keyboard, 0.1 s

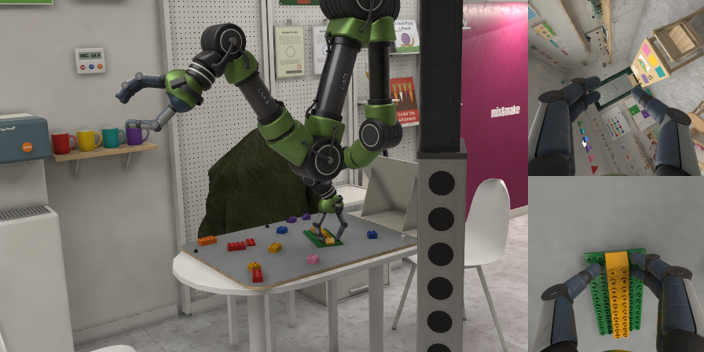R 205 650 2044, -9 99 -13, -96 -12 -25, 41, tips 0 -30 145, 12 29 147, -12 29 147. L -277 100 1213, -96 29 -2, 27 84 -47, 43, tips 0 30 145, 12 -29 146, -12 -29 146. Base. Camera 1422, -1 20 98, 100 4 0

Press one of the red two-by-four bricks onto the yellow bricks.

R> a4 r12 s5 q1 z23 thumb 0 -6 0 index 0 5 0 middle 0 5 0
